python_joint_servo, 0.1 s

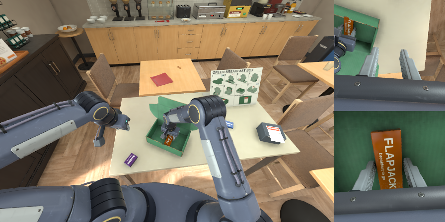R joints -34 71 -10 80 -12 39 55, 481 55 18, 0 0 -100, 27 96 0, 48. L joints -48 -19 -33 127 -39 61 28, 332 254 312, 32 -1 -95, 3 100 0, 36. Torso joints 569. Base. Camera 49 14 781, 66 10 -75, 15 -99 0
right.servo_j([-0.589, 1.244, -0.183, 1.400, -0.209, 0.687, 0.960])
right.gripper.move(0.048)
left.servo_j([-0.838, -0.337, -0.572, 2.219, -0.678, 1.059, 0.482])
left.gripper.move(0.036)
torso.move(0.569)
base.move(0.000, 0.000, 0.000)

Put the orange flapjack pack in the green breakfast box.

right.servo_j([-0.591, 1.242, -0.182, 1.400, -0.208, 0.689, 0.961])
right.gripper.move(0.056)
left.servo_j([-0.820, -0.234, -0.722, 2.314, -0.671, 0.883, 0.336])
left.gripper.move(0.063)
